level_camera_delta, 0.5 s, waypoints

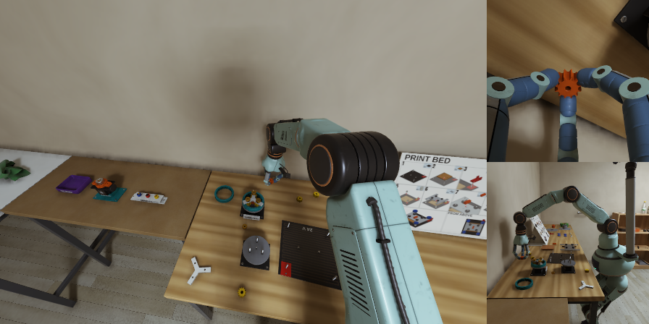R 124 594 527, 0 100 1, -100 0 7, 20, tips 0 -18 146, 16 9 146, -15 9 147. Base. Camera 669, 0 68 74, 100 0 0

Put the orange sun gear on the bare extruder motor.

R452443321499490500485t500512495i485492492m516489491
